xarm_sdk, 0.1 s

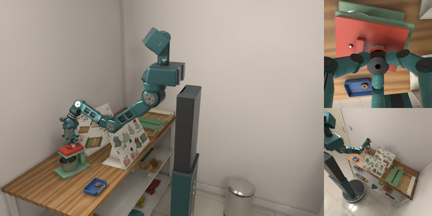R 641 7 1061, 0 0 -100, -68 -73 0, 25, tips 0 -21 152, 18 10 152, -18 10 152. Base. Camera -343 1187 1861, 28 -89 -37, -95 -31 2
arm.set_servo_cartesian([640.9, 7.0, 1061.1, -180.0, -0.3, -43.1])
arm.set_gripper_position(142)
arm.move_thumb(0.0, -20.6, 151.5)
arm.move_index(17.8, 10.3, 151.6)
arm.move_middle(-17.9, 10.4, 151.5)
base.move(0.0, 0.0, 0.0)

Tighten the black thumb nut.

arm.set_servo_cartesian([640.0, 6.5, 1062.0, -180.0, -0.3, -71.1])
arm.set_gripper_position(56)
arm.move_thumb(0.0, 0.3, 140.6)
arm.move_index(-8.1, -4.7, 134.6)
arm.move_middle(8.1, -4.7, 134.5)
